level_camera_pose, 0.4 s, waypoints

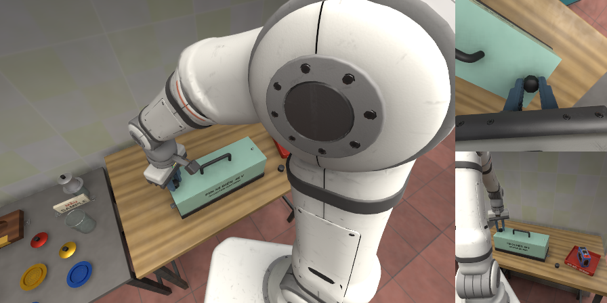R -152 531 295, 0 100 0, -40 0 -92, 23. Base. Head 8 53. Camera 1410, 0 79 61, 100 0 0
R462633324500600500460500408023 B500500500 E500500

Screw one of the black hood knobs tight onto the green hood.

R462633324500600500460500408033 E499500
